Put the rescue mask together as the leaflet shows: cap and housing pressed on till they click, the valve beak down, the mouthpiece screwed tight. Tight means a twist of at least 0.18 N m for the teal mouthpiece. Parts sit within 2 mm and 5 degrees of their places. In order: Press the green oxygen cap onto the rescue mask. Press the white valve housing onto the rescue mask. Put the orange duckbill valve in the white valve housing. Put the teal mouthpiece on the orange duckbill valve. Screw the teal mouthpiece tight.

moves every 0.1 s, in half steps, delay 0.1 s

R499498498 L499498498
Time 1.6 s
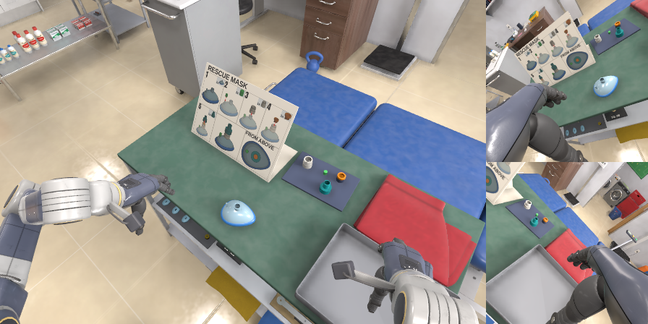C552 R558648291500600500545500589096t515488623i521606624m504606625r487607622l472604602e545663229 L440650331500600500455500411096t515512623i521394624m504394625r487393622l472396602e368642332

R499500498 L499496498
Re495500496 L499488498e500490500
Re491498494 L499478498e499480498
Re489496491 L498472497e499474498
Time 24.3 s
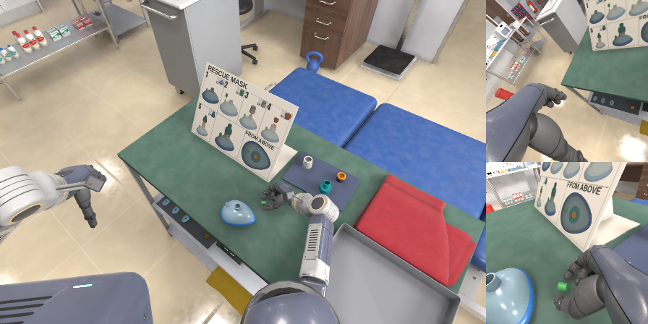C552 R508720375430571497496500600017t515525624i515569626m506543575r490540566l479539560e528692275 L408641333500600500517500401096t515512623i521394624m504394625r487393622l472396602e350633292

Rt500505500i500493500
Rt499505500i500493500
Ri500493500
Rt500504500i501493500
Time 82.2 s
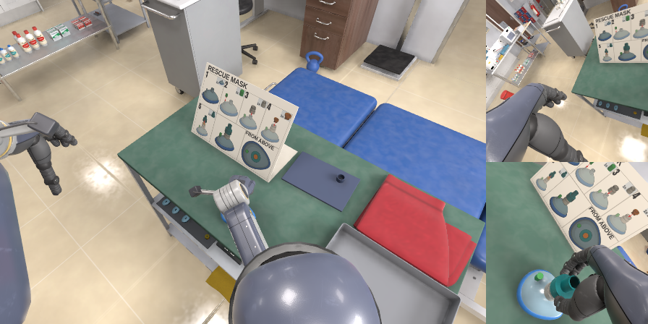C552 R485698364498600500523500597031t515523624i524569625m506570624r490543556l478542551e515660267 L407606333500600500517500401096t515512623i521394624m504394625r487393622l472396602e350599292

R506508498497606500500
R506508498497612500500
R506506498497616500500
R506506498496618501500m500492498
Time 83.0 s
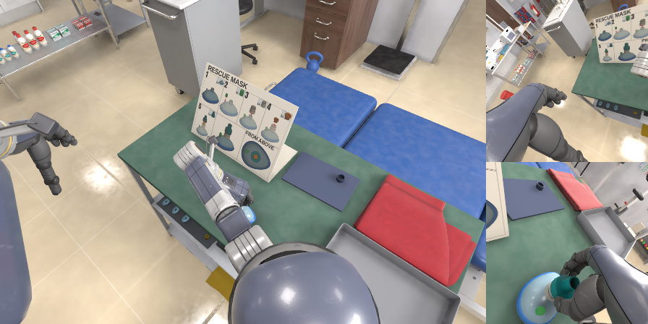C552 R485698364498600501595502468031t514522624i523568625m506569624r490543556l478542551e498648302 L407606333500600500517500401096t515512623i521394624m504394625r487393622l472396602e350599292

R504506495497598502500
R501506494498566501500
R501506494498528501500
hold
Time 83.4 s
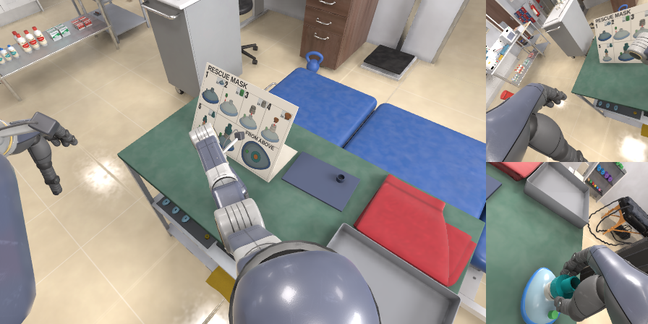C552 R485698364499600501560501420031t514523624i523568625m506569624r490543556l478542551e492637313 L407606333500600500517500401096t515512623i521394624m504394625r487393622l472396602e350599292

hold
R502502496t503521495i499491498m500493498
R502500496t501510498i499496499m500497499
Rt500499500i500501500m500501500
R502500496t500498500i500502500m500501500
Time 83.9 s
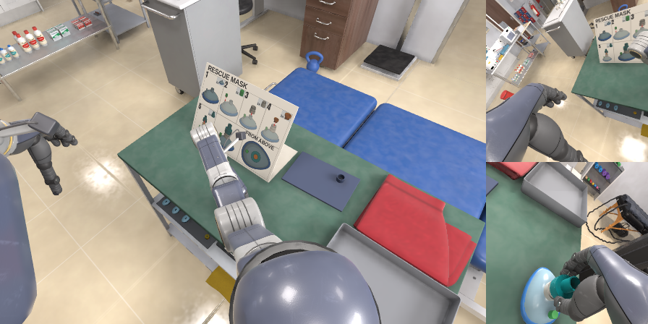C552 R485698364498600500560501420032t515522624i524568625m507570624r490543556l478542551e492636313 L407606333500600500517500401096t515512623i521394624m504394625r487393622l472396602e350599292

Rt500497500i500503500m500503500
R502498496500498500500t500497500i500504500m500504500
R503498498500478497500t500491500i500510500m500510500r500499502l500499501
R502498499500452497500t500492500r500500504l501498505
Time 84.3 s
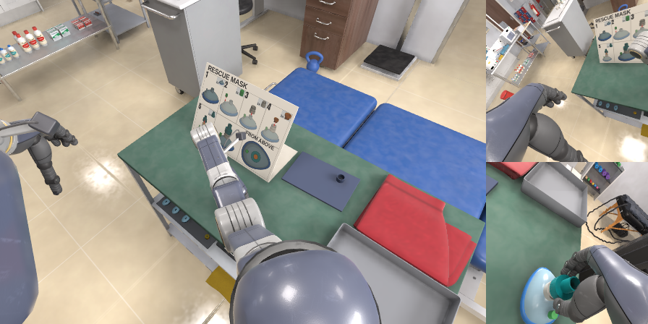C552 R485698364498600500560501420038t515519624i524572625m507573624r490543556l478542551e492637313 L407606333500600500517500401096t515512623i521394624m504394625r487393622l472396602e350599292

R500498497500420497500t500494500i500507500r500499504l500499504
R500498497502398499500t500498500m500502501r500497505l500499503e537552449
R500498497500388500500m500501501r500497504l501498503
R500498497500386500500r500499504l501498503
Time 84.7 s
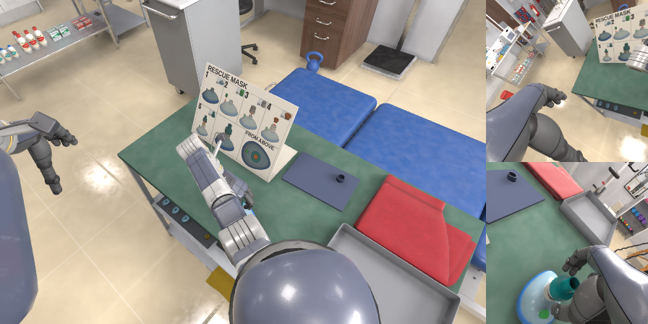C552 R485698364500600500593500464055t515511624i524581625m507581625r490542561l478540555e496645305 L407606333500600500517500401096t515512623i521394624m504394625r487393622l472396602e350599292

R500500497500388500500r500501503
R500500497500388500500r500500502l500500502
R500498497500386500500r500500502
R500498497502388499500
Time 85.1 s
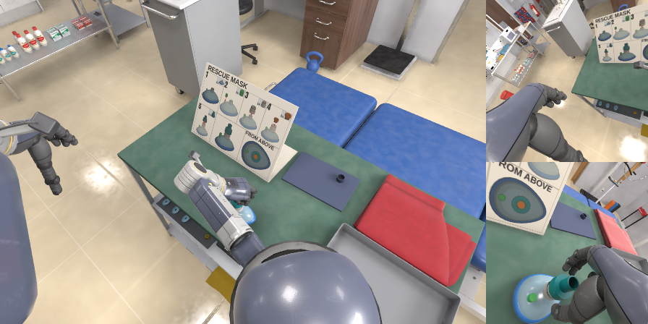C552 R485698364499600499588501548055t515511624i524581625m507582625r490540565l479538558e509656288 L407606333500600500517500401096t515512623i521394624m504394625r487393622l472396602e350599292

R502498499503396500500l500501501
R502498499501402502500
R503498500501406502500
R503500500503408500500e514502475
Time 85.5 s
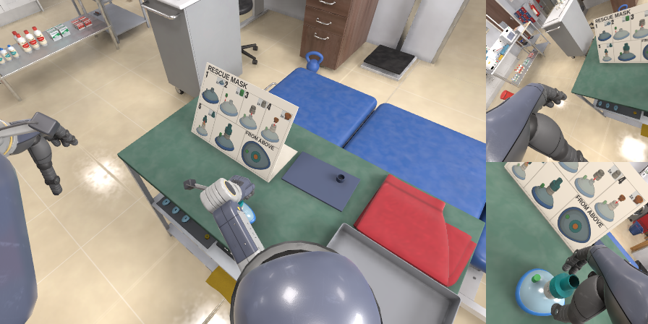C552 R484697363500600499526501596055t515511624i524581625m507582625r490540566l479539559e514660269 L408606333500600500517500401096t515512623i521394624m504394625r487393622l472396602e350599292

R503500500503408500500e534498503
R506498501501406502500e550492528
R506500501498400501500
R506502498498394501500
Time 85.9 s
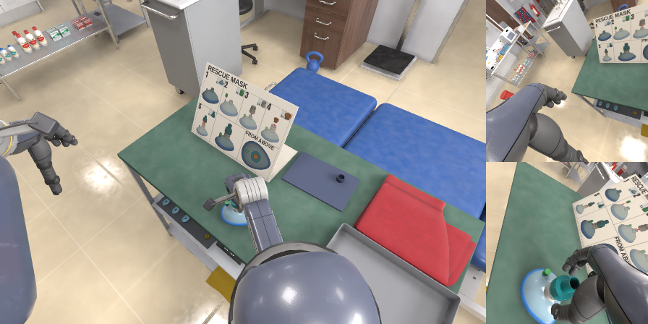C552 R484697364500600500457500590055t515511624i524581625m507582625r490540566l479539560e520660268 L407606333500600500517500401096t515512623i521394624m504394625r487393622l472396602e350599292

R504500499498388501500
R504498499498386501500
R503498500500386503500
R502496499500386503500
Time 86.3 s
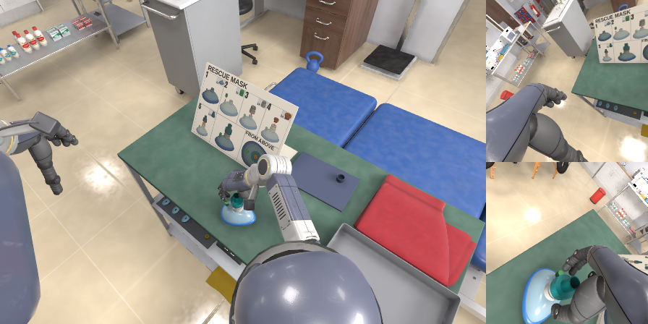C552 R485698364501600500404501529055t515511624i524581625m507582626r490540566l479539560e533652286 L408606333500600500517500401096t515512623i521394624m504394625r487393622l472396602e350599292

R500494500498386501500
R500494500498388501500
R500494500498388501500
R499494498500396500500
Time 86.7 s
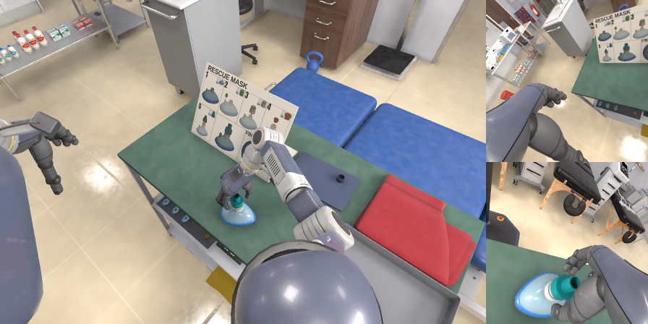C552 R485698364500600500416500446055t515511624i524581625m507582626r490540566l479539560e532638311 L408606333500600500517500401096t515512623i521394624m504394625r487393622l472396602e350599292

R499496498500408500500
R499496498500444500500
R499496498500480500500
L503498498
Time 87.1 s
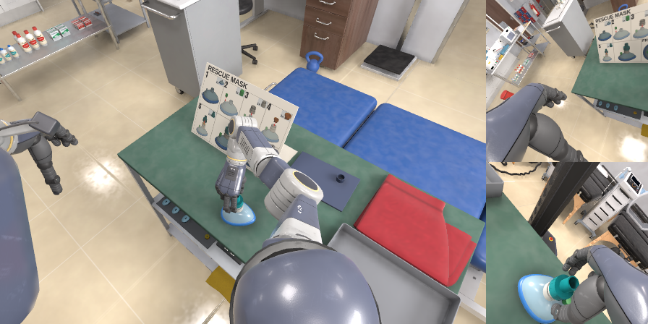C552 R485697364500600500465500406055t515511624i524581625m507582626r490540566l479539560e518627323 L407606333500600500517500401096t515512623i521394624m504394625r487393622l472396602e350599292

hold
Rt500504500i500497501m500496500
Rt500505500i500495501m500495500
Rt500505500m500495500
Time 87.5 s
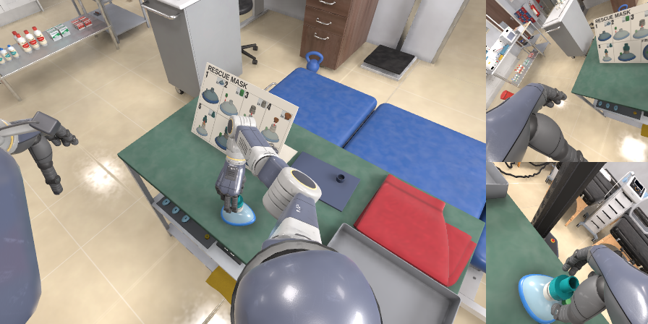C552 R485697364500600500466500406054t515512624i524581625m507581626r490540566l479539560e518627324 L408606333500600500517500401096t515512623i521394624m504394625r487393622l472396602e350599292

Rt500505500i500495500m500495500
Rt500504500i500494500m500495500
R502498496t500504500i500494500m500495500
Rt500504500i500494500m500495500
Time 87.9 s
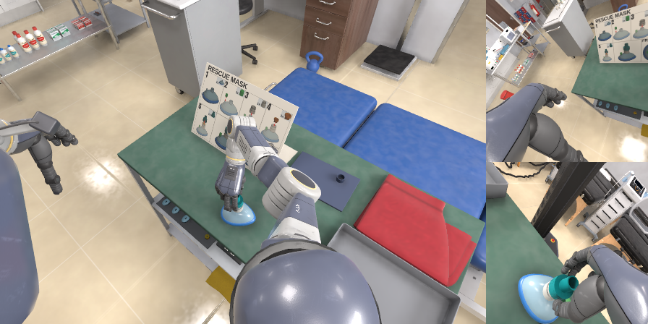C552 R485697364500600500466500406041t515518624i524574626m506574626r490540566l479539560e518627324 L408606333500600500517500401096t515512623i521394624m504394625r487393622l472396602e350599292

Rt500504500i500494500m500495500
Rt500499500i500498500m500494500
Rt501509498i499494498m500496498r500500499l500500499
Rt502522495i499490497m499492496r500500497l501500497
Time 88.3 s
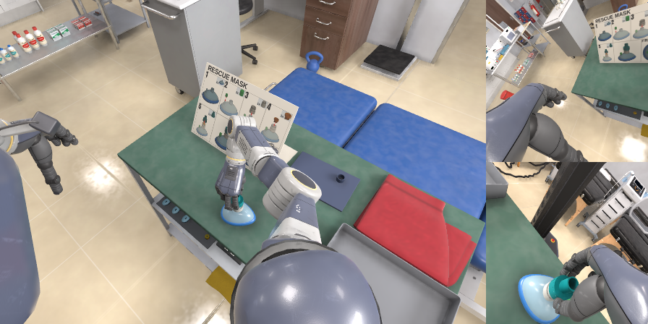C552 R485697364500600500466500406035t515519625i524569626m506570626r490540566l479539560e518627323 L408606333500600500517500401096t515512623i521394624m504394625r487393622l472396602e350599292

Rt503534489i498485495m499488494
Rt503532490r500500497
R500502497i498484495m500486495r500500497l501500498
R500508497500502500500l500500498
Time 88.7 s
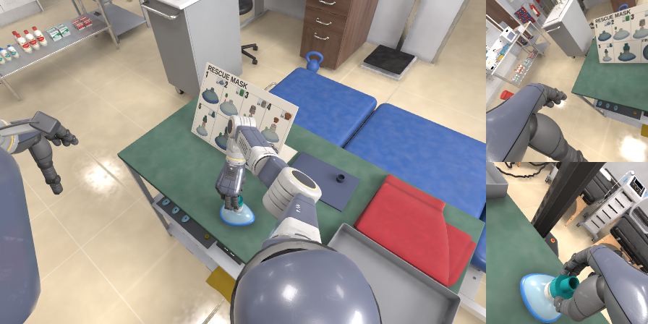C552 R485697364500600500466500406031t515522624i524568625m506569625r490540563l479539557e518627323 L408606333500600500517500401096t515512623i521394624m504394625r487393622l472396602e350599292

R500508497500522500500r500500497l500500498e511502495
R503508498502546499500r500500497l500500498e539518482
R504508499500576500500e560538457
R504508499501600502500m499485495r500501497l500501498e572558432
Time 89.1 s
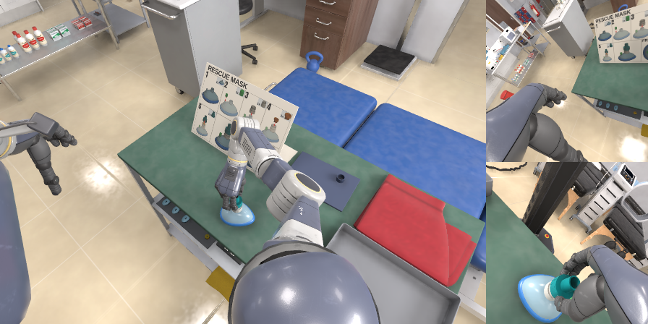C552 R484698364500600500451500413030t514523624i524568625m506569625r491540560l479539554e522628322 L407606333500600500517500401096t515512623i521394624m504394625r487393622l472396602e350599292

R504508499501612502500e565570409
R504508499500616500500e546574396
R504508502500616500500r499501499l500501499e524572389
R504508502500614500500
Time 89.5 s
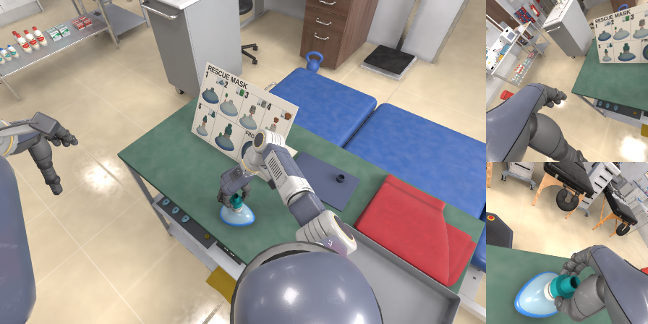C552 R484698364500600500403500474030t514523624i524568625m506569625r491541557l479540552e535642303 L408606333500600500517500401096t515512623i521394624m504394625r487393622l472396602e350599292

R506508501500614500500
R506508501500616500500r500501499l500501499
R504508502502614499500
R505508504502610499500
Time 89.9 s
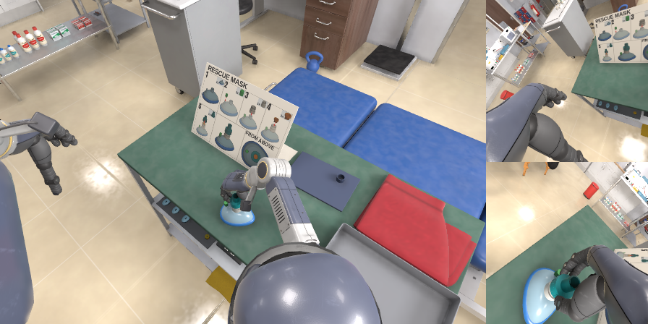C552 R484698364500600500417500556030t515523624i524568625m506569625r490542557l478541552e530656279 L407606333500600500517500401096t515512623i521394624m504394625r487393622l472396602e350599292

R507506503500606500500e429520442
R506508501500600500500e440512464
R503508498500596500500e461504486
R505508497500596497500e474500511
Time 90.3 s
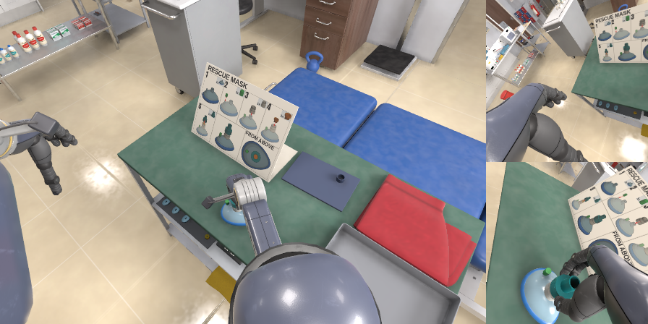C552 R484698365499600500481500598030t515523624i524567625m506568625r490542556l478542551e516660267 L407606333500600500517500401096t515512623i521394624m504394625r487393622l472396602e350599292

R505508497499596498500
R505508497500602500500
R507508495499608498500
R507508495499612498500
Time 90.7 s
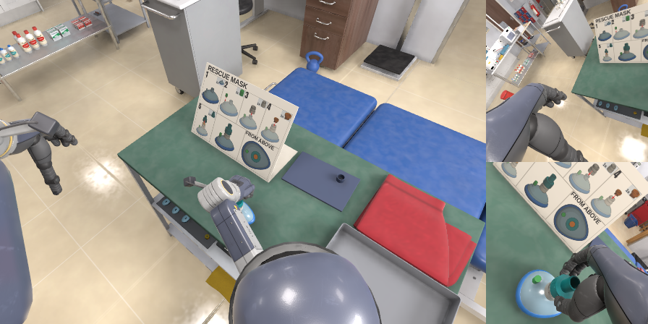C552 R484698365499600500551500586030t515523624i524567625m506568625r490542556l478542551e512660274 L407606333500600500517500401096t515512623i521394624m504394625r487393622l472396602e350599292

R507508495499614498500
R507508495497614500500
R505508494498614501500
R505508494498616501500
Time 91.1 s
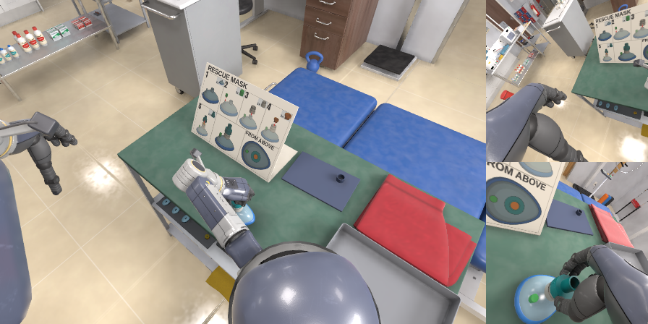C552 R485698365500600501598500520030t515523624i524567625m506568625r490542556l478542551e502653294 L407606333500600500517500401096t515512623i521394624m504394625r487393622l472396602e350599292

R505506494497614500500
R503506493497606500500
R503506493498592501500
R503506493498558501500
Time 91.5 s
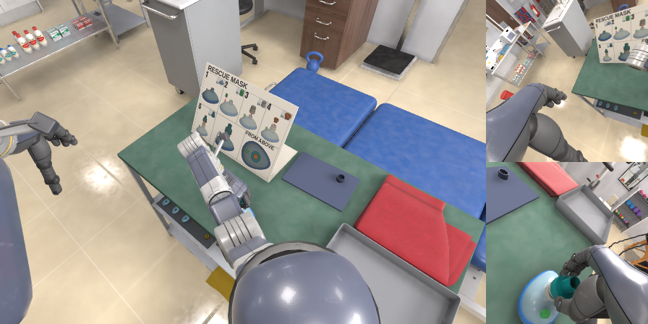C552 R485698365500600501580500440030t514523624i524567625m506568625r490542556l478542551e491640309 L407606333500600500517500401096t515512623i521394624m504394625r487393622l472396602e350599292

R503506493498522501500
hold
hold
R501504494t503525493i498488497m500489496
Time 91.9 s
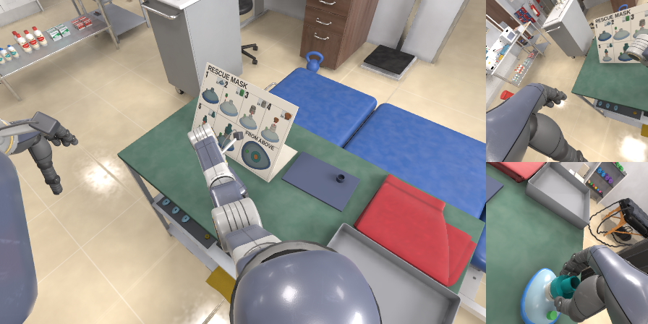C552 R485698364500600501563501422030t514523624i524567625m506568625r490542556l478542551e490636313 L407606333500600500517500401096t515512623i521394624m504394625r487393622l472396602e350599292

R503500493t501510498i499495499m500496499
Rt500499500i500501500m500501500
Rt500498500i500502500m500502500
R502500496t500497500i500503500m500503500
